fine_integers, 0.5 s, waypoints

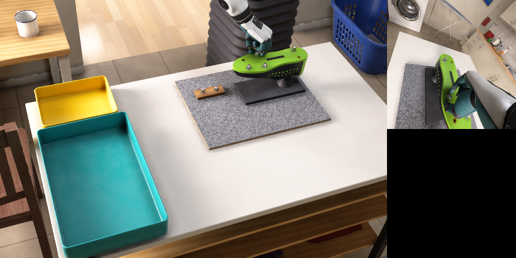R 532 -360 1010, 0 -1 -100, 68 73 -1, 12, tips 15 28 124, 16 65 125, 6 44 74, -10 40 66, -21 39 59. Base. Camera 1707 -1241 2097, -62 34 -71, 45 89 4
53181,-36005,100994,-11465,-29241,125,1158,1530,2783,12400,1552,6529,12506,637,4352,7414,-955,3998,6563,-2127,3937,5914,0,0,0

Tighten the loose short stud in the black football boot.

53262,-35924,101108,-4491,-31065,-26,1186,1532,2794,12415,1586,6444,12515,623,4367,7388,-945,4001,6486,-2087,3939,5842,-5,1,0
